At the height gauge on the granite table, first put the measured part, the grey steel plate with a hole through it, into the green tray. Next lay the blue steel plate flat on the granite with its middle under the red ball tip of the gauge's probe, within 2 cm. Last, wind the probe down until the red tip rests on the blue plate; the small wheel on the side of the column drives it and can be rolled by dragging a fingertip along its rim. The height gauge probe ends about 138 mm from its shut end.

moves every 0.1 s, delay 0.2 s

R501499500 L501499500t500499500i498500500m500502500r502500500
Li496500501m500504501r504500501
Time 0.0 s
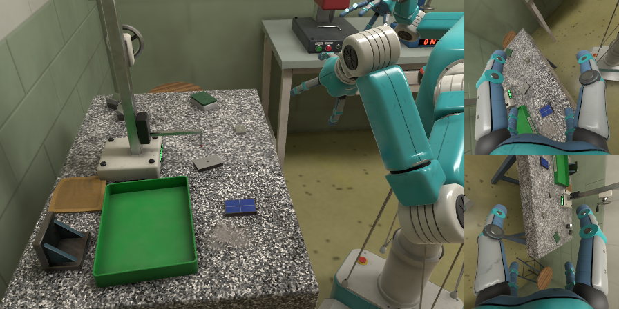C536 R596593547432562460432468566126t500427623i572500623m500572623r428500623e663612608 L547593434491567574599497515126t500573623i573500623m500427623r427500623e581613360

Lt500491502i486500504m500511503r514500504
Lt500491503i486500504m500512503r514500504
L500499499t500491502i486500503m500510502r514500503
Lt500493501i486500502m500508501r514500502
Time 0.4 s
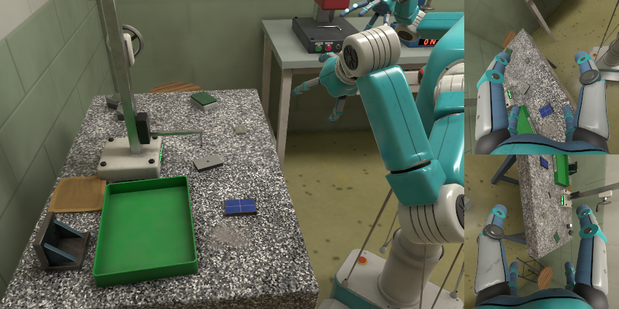C536 R596593548433562460432468566126t500427623i572500623m500572623r428500623e663612608 L547593434491567574599497515116t500566625i562500626m500436625r438500626e581613360

Lt500495500i485500501m500506500r515500501
Lt500494500i486500501m500506500r513500501
Lt500493500i486500500m500506500r510500500
Lt500493500i486500499m500506500r508500499
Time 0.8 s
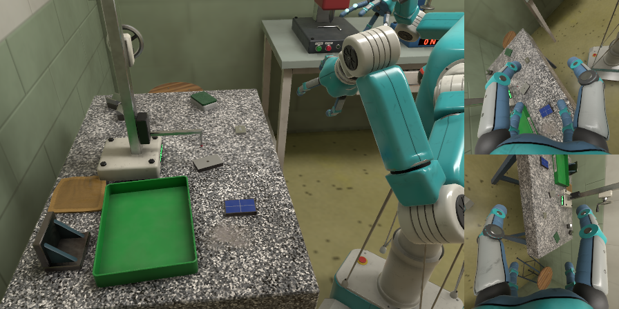C536 R596593548433562460432468566126t500427623i572500623m500572623r428500623e663612608 L547593434491567574599497515098t500557626i544500628m500446626r455500628e582613360

Lt500492499i486500498m500505499
Lt500492498i486500497m500504499r505500498
Lt500491498i486500497m500504499r505500499
Li487500496m500504499r505500498
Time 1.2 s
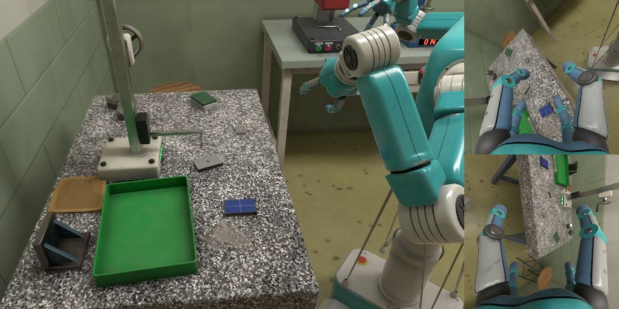C536 R596593548433562460432468566126t500427623i572500623m500572623r428500623e663612608 L547593434491567574599497515081t500546625i528500626m500452625r463500627e582613360

Lt500496499i487500496m500504499r504500498
Li487500495m500504499r504500498
L501498499i488500494m500504499r504500498
L501497499i488500494m500503499
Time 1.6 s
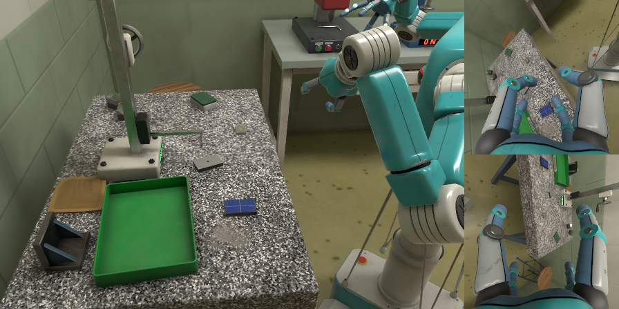C536 R596593548433562460432468566126t500427623i572500623m500572623r428500623e663612608 L547593434491567574599497515072t500541623i512500621m500456624r468500624e582613360

Li489500493
Li489500493
R500499499 Li489500492
L500499501501500499500i490500492
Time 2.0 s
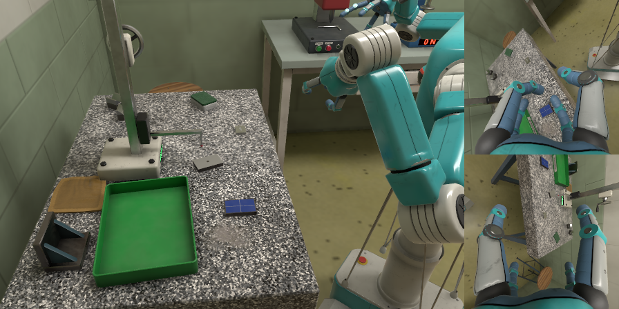C536 R596593548433562460432468566126t500427623i572500623m500572623r428500623e663612608 L547593434491567574599497515069t500541623i501500614m500459623r470500623e581613360

L498500504503500496500i491500491
L495500508505500493500i491500491
L490501514509500488500i492500490
L486502520512499483500i492500490
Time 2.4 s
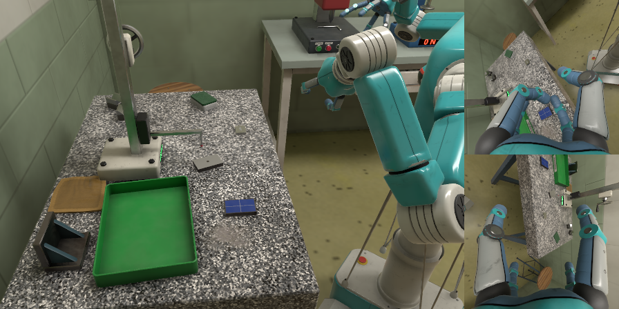C536 R596593547433562460432468566126t500427623i572500623m500572623r428500623e663612608 L546593437496563578598488514069t500541623i488500603m500459623r470500623e581613360

L483504524514498480500i495500492
L481505526515497479500i497500493
L478506527515494478500i499500495
L476508528515492478500i499500495
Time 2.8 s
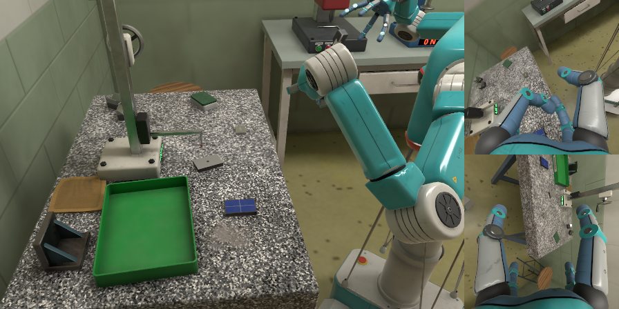C536 R596593547433562460432468566126t500427623i572500623m500572623r428500623e663612608 L537595448509543590589456511069t500541623i482500593m500459623r470500623e577616364

L474510528514490478500i499500495
L473512527513488479500i500500495e496514510
L473515527511486480500i500500496
L473517526510484480500i500500496
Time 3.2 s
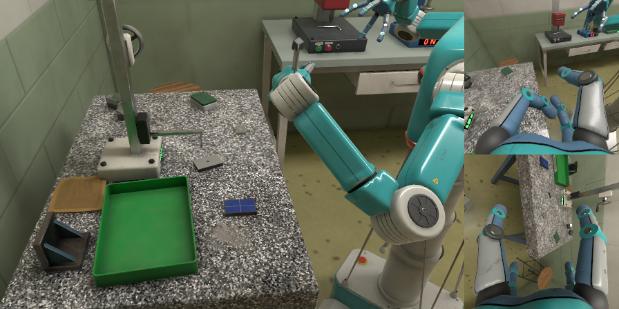C536 R596593547433562460432468566126t500427623i572500623m500572623r428500623e663612608 L525600461504520598568428512069t500541623i482500587m500459623r470500623e574622369

L474519525510484480500i500500496
L475519524510484480500i501500496
L477520523510483480500i501500496
L479520522509482480500i501500496
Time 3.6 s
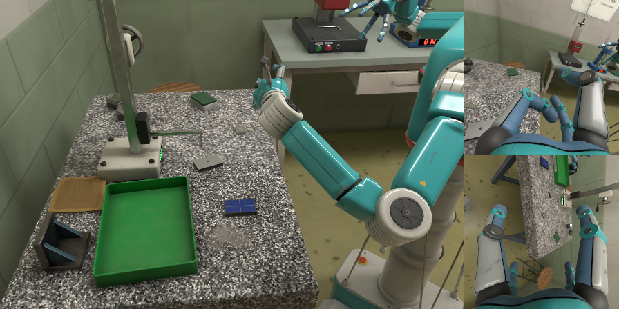C536 R596593547433562460432468566126t500427623i572500623m500572623r428500623e663612608 L512609472484505599540409512069t500541623i482500582m500459623r470500623e572629373

L481519520509482481500
L483518518510482481500
L486517517511483481500
L488514514512483482500e475455501
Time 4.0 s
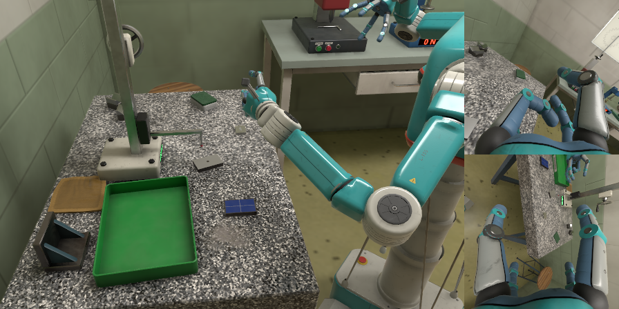C536 R596593547433562460432468566126t500427623i572500623m500572623r428500623e663612608 L504617480462499592513401505069t500541623i483500579m500459623r470500623e570626374

L490513510513483482500e477467509
L490515506513482482500e484488512
L493513505513483482500e489505515
L495511504514483483500
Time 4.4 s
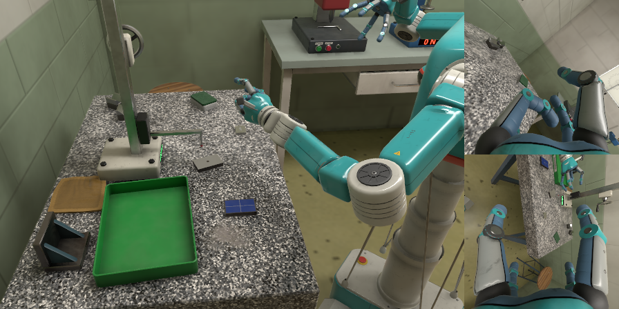C536 R596593547433562460432468566126t500427623i572500623m500572623r428500623e663612608 L499624485436495577485403481069t500541623i483500579m500459623r470500623e560614377

L496509503515484483500
L497508501515484484500
L498508499515484484500
L498508498516484484500
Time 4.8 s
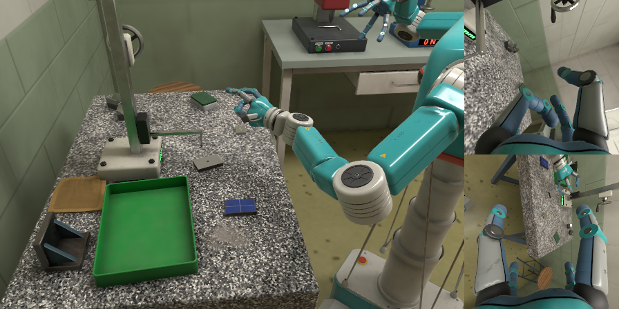C536 R596593547433562460432468566126t500427623i572500623m500572623r428500623e663612608 L497628486420496560472414457069t500541623i483500579m500459623r470500623e559623384

L498509496516484484500
L498510495515484484500
L497510495515483485500
L497512495515483485500
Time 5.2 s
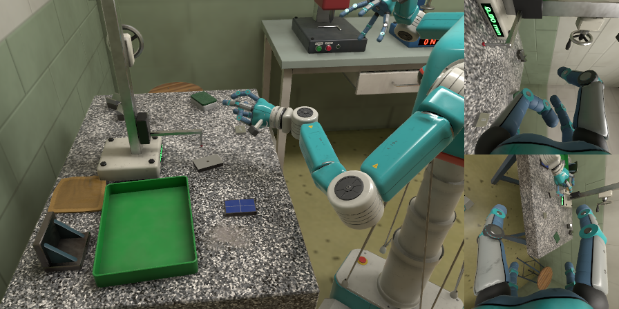C536 R596593547433562460432468566126t500427623i572500623m500572623r428500623e663612608 L495634483407506536468439428069t500541623i483500579m500459623r470500623e560635392

L497513494514483484500
L497514494513482484500
L498514495512481484500
L498515495512482483500
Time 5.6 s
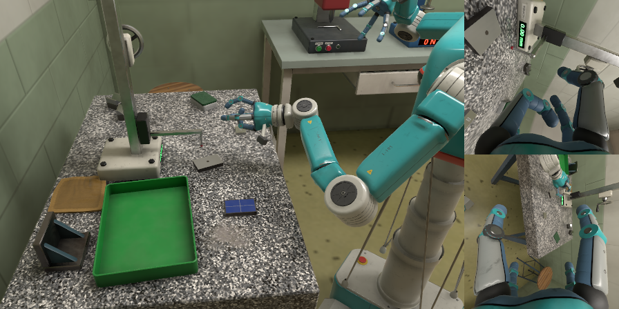C536 R596593547433562460432468566126t500427623i572500623m500572623r428500623e663612608 L494640481404521516477461411069t500541623i483500579m500459623r470500623e562645404

L497516496511482483500
L498516497510481483500
L500515498510482482500
L501514500510483481500
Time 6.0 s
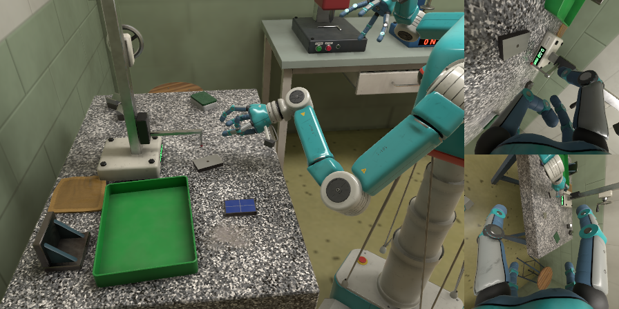C536 R596593547433562460432468566126t500427623i572500623m500572623r428500623e663612608 L493649479412547493499484401069t500541623i483500579m500459623r470500623e563651418

L502514501510483481500
L502513502510483481500
L503511503509485482500
L503509503507488485500
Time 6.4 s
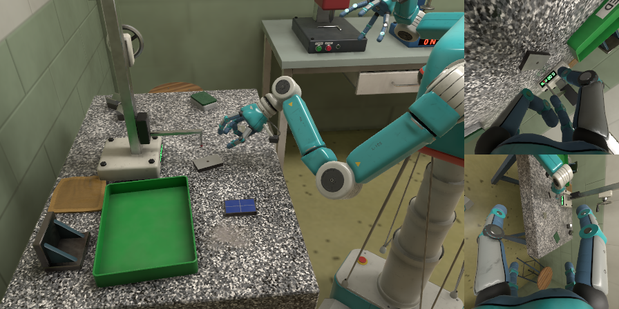C536 R596593547433562460432468566126t500427623i572500623m500572623r428500623e663612608 L494656479433572482522497403069t500541623i483500579m500459623r470500623e563651432

L502506502505492490500
L502503500503495494500
L502500500502497497500
hold
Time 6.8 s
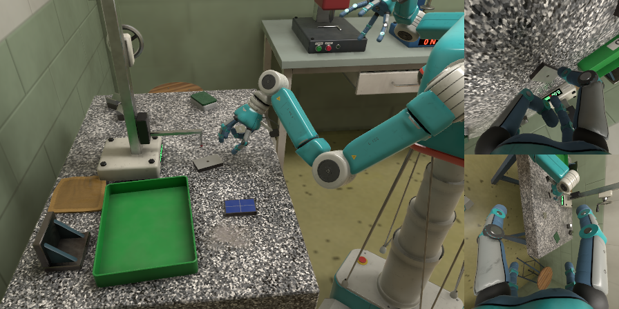C536 R596593547433562460432468566126t500427623i572500623m500572623r428500623e663612608 L495659480445581481532500405069t500541623i483500579m500459623r470500623e562650439

L500499499500500500500
L500499499
L499499499
L494503498
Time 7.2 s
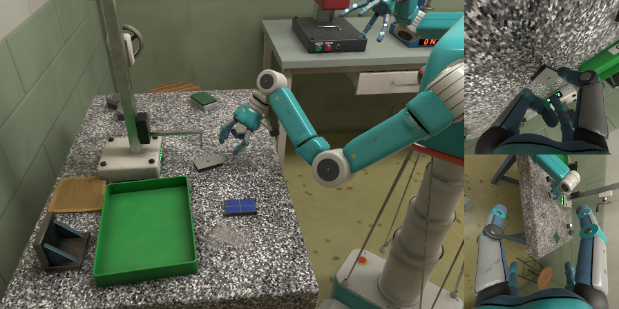C536 R596593547433562460432468566126t500427623i572500623m500572623r428500623e663612608 L495659480446582481533500406069t500541623i483500579m500459623r470500623e562650439

L489508497
L483514495
L480517494
L480515494
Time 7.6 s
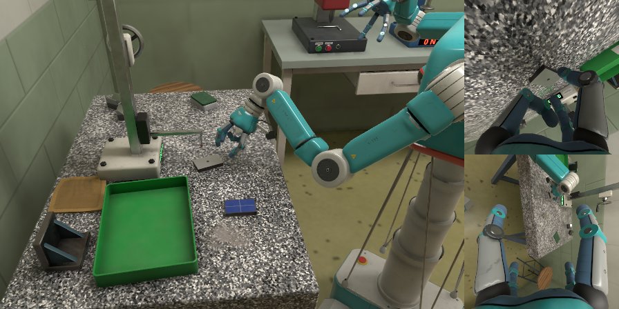C536 R596593547433562460432468566126t500427623i572500623m500572623r428500623e663612608 L489665478446582481533500406069t500541623i483500579m500459623r470500623e561649438

L482512495
L485509496
L488507496
L490504496
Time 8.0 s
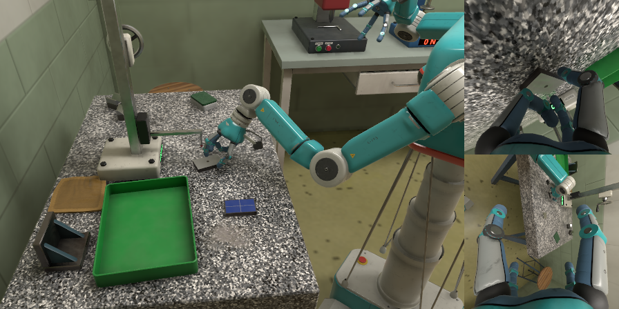C536 R596593547433562460432468566126t500427623i572500623m500572623r428500623e663612608 L481670476446582481533500406069t500541623i483500579m500459623r470500623e560648438

L492503497
L496501498
hold
hold
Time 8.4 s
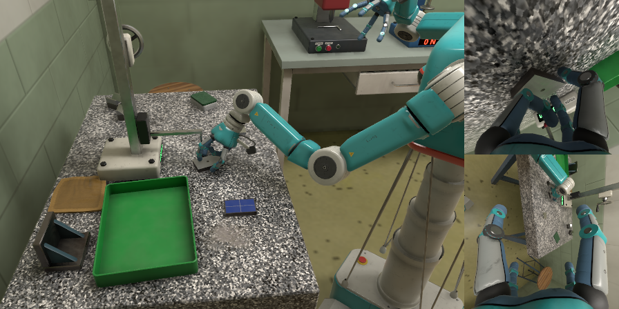C536 R596593547433562460432468566126t500427623i572500623m500572623r428500623e663612608 L478672475446582481533500406069t500541623i483500579m500459623r470500623e559647438

Lt500499500m500502500
Lt500489501m500506501
Lt500493503m500505502
Lt500490501m500510499
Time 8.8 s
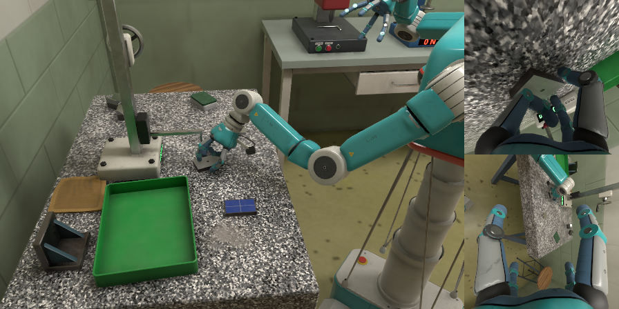C536 R596593547433562460432468566126t500427623i572500623m500572623r428500623e663612608 L478672475446582481533500406061t500536624i483500579m500462624r470500623e559647438

Lt500487499m500511498
Lt500488500m500511498
Lt500489500m500510498
Lt500490500
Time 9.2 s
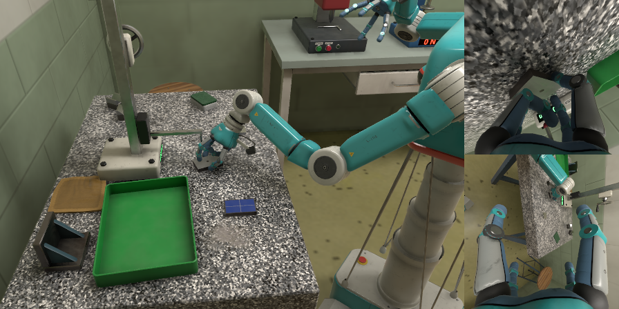C536 R596593547433562460432468566126t500427623i572500623m500572623r428500623e663612608 L478672475446582481533500406047t500528625i483500579m500468624r470500623e559647438

Lt500487498m500511497
Lt500487497
Lm500512497
Lm500514496
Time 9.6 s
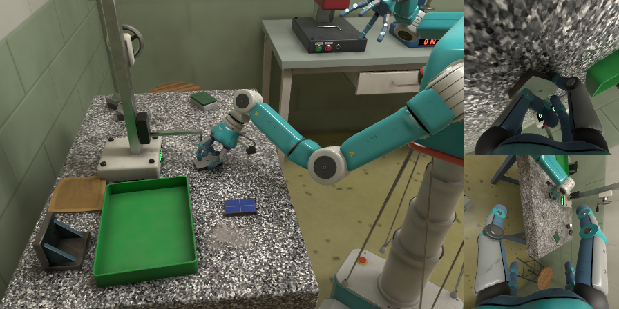C536 R596593547433562460432468566126t500427623i572500623m500572623r428500623e663612608 L478671475446582480533499406046t500525627i483500579m500466624r470500623e558647438

Lt500489497
L501499500
L506495501
L512490503
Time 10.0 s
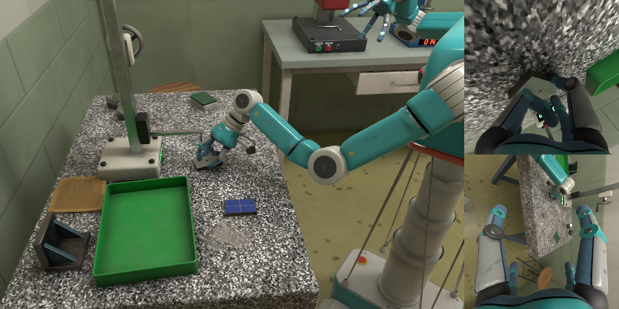C536 R596593547433562460432468566126t500427623i572500623m500572623r428500623e663612608 L478671475446582480533499406045t500524627i483500579m500466624r470500623e558647438

L520484506
L526482508
L524484507
L517488505
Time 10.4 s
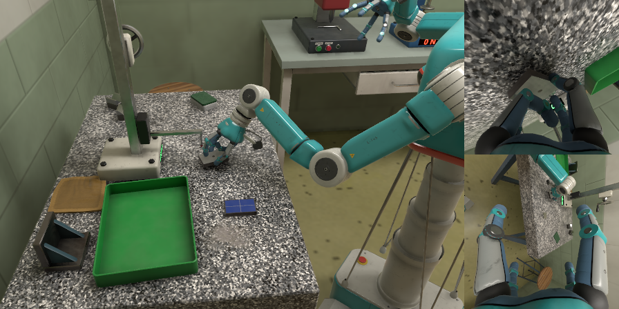C536 R596593547433562460432468566126t500427623i572500623m500572623r428500623e663612608 L487666478446582481533500406045t500525627i483500579m500466624r470500623e561649438

L509493502
hold
hold
L503490495500503500500
